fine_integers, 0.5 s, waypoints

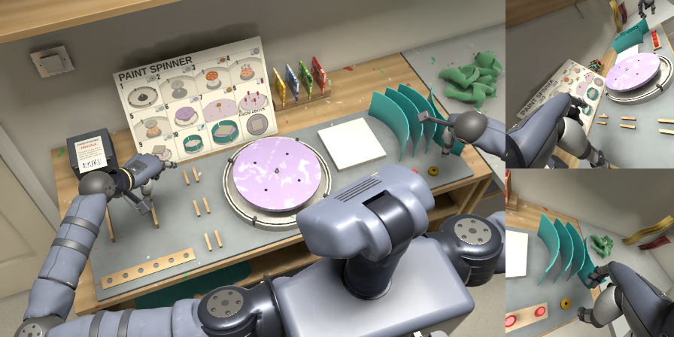R 425 -453 145, 1 0 -100, 78 -63 0, 44, tips 15 17 124, 24 76 126, 6 76 126, -10 40 67, -22 39 60. L 517 287 179, 16 -19 -97, -63 74 -25, 72, tips 15 13 123, 16 -105 124, 6 -43 74, -10 -40 67, -21 -39 60. Base. Camera -208 246 1199, 56 -15 -82, -30 -95 -3
42513,-45315,14498,-28344,-13537,-105,4393,1499,1717,12447,2373,7575,12568,634,7644,12554,-1003,4035,6652,-2161,3859,6001,51707,28721,17948,-10478,28464,-3556,7198,1546,1268,12288,1556,-10548,12381,601,-4314,7407,-1016,-4018,6675,-2134,-3870,5968,0,0,0

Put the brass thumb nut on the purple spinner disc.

42586,-45257,4794,-29334,-11249,1,4375,1519,1694,12409,2377,7592,12570,632,7661,12559,-1006,4043,6657,-2137,3857,6009,51709,28723,17947,-10479,28466,-3559,7220,1553,1264,12287,1567,-10530,12389,599,-4313,7396,-1019,-4021,6647,-2066,-3809,6044,0,5,2
